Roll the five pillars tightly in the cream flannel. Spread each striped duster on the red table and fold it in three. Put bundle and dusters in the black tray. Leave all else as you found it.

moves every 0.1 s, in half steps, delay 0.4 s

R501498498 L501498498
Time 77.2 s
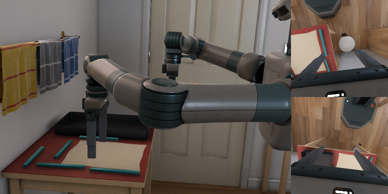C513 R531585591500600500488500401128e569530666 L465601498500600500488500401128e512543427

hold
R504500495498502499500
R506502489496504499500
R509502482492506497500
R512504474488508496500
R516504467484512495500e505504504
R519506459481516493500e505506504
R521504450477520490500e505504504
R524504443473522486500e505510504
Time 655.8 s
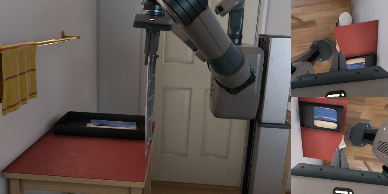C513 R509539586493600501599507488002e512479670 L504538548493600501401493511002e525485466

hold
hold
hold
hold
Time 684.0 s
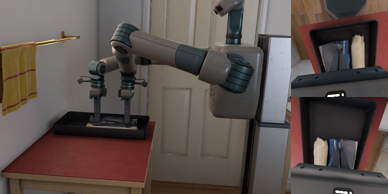C513 R444626646500600500510500599003e503547707 L482626642500600500490500401004e484517568

hold
hold
hold
hold
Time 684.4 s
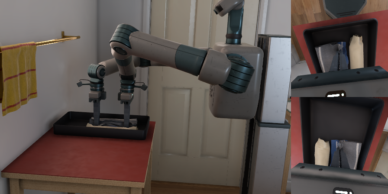C513 R444629644500600500510500599004e502548705 L482629640499600500490500400004e484517567

R501498493500500500506 L501498493500500500510
R500496487500500500516 L501496488500500500517
R499494484 L499494484
R501490483500500500505 L501490483500500500505
R501486483 L501486483
R500480480 L499480482
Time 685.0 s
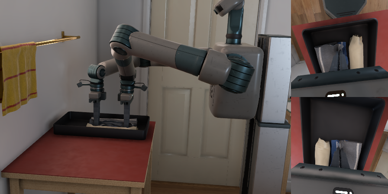C513 R444629644500600500510500599019e502548705 L482629640500600500490500400021e484517567

R500474480 L499474479
R500468480 L499468479
R501464483 L501464483
R500460490500500500495 L502462491500500500495
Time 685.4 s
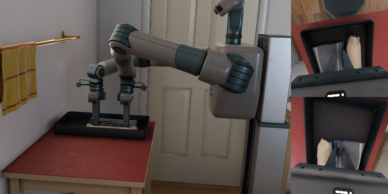C513 R444628641500600500510500599025e501548703 L482628637500600500490500401026e483516565

R503464500e497478498 L503464500
R504468508 L505468506
R504480508 L504478508
hold
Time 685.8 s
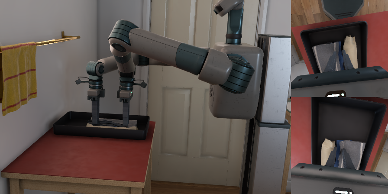C513 R444623638500600500510500599025e500545701 L481623634500600500490500400026e483512560

hold
hold
hold
hold
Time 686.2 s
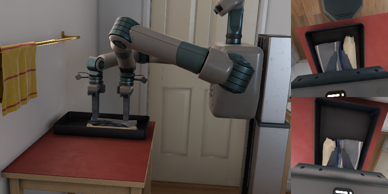C513 R444619639500600499510501599020e501542702 L482618635500600500490500401021e484510561

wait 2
R504502508 L502502507
R505506519499500502496 L501508518500500500496e503512525
R509512535 L503514532497500500500
R511516544497500500497 L501518544497500500497
R512520550497500500500 L505520549497500500500
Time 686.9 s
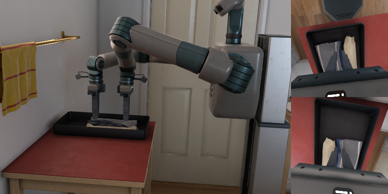C513 R444618639500600499510501599020e501542702 L482618636500600500490500401021e484510561

R512524547497500500500 L502524547497500500500
R509534535 L501532534
R507540521 L503540520
R504540508 L501538508
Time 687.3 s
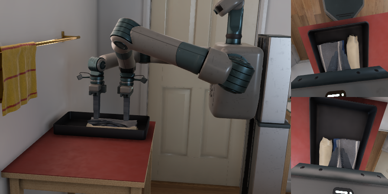C513 R445621645499600498510502599013e504544708 L482621641500600498490498401014e485513568

R502532501 L503532502
R501520498 L503520500
hold
L501502498
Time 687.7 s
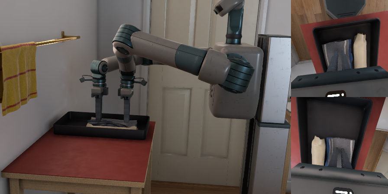C513 R446625651499600497510503599013e506547712 L482625647500600497490497401014e486518573

hold
hold
hold
hold
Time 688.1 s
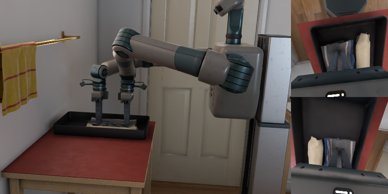C513 R446630651499600497510503599013e506549712 L482630647500600497490497401014e486521575

hold
L502500497
R502500497
hold
R501502498 L501500498
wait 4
R502500497500500500507 L501500496500500500507
R503500492 L501500493
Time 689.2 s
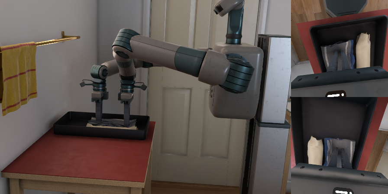C513 R446630651499600497510503599013e506550712 L482630647500600497490497401014e486521575

R501500488500500500508 L501500488500500500508
R500500487 L500500487
R500500487500500500508 L501500486500500500508
R500502487 L501500486
R501502486500500500508 L501500486500500500508
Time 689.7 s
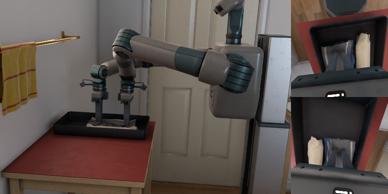C513 R446630650499600497510503599028e506550711 L482630647500600497490497401028e485521574

R501500486 L501502486
R501500486500500500508 L500502487500500500507
R501500486 L500500487
R501502486500500500508 L500500487500500500508
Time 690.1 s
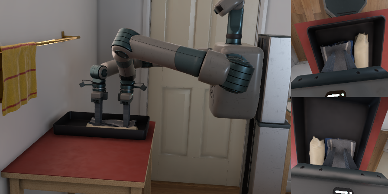C513 R446630649499600497510503599043e505550710 L482630645500600497490497401044e485521572

R501502486 L501500486
R501500488 L501502488
hold
hold
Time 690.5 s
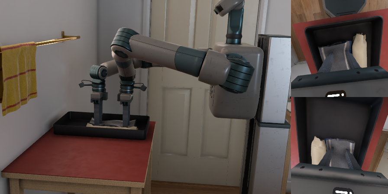C513 R446630647500600497510503599058e505550709 L481630643500600497490497401058e484520571

hold
hold
hold
hold
